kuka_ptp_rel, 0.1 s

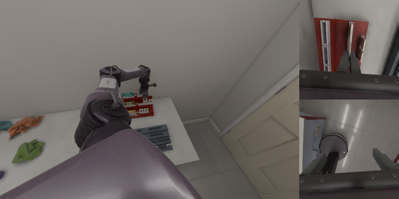R joints -19 125 24 122 -71 28 140, 399 -319 444, 0 0 -100, 0 -100 0, 110. L joints 50 72 -67 55 -70 0 -135, 407 619 183, 0 0 -100, -41 -91 0, 3. Torso joints 928. Base. Head 57 46. Camera 99 69 839, 37 58 -73, 84 -55 0

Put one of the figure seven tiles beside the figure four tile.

R: PTP_REL {A1 -0.05, A2 0.04, A3 0.02, A4 -0.03, A5 0.02, A6 0.01, A7 0.01}
L: PTP_REL {A1 -0.13, A2 -0.89, A3 -0.25, A4 -1.37, A5 0.51, A6 0.12, A7 -0.55}
L: GRIP(0.0)
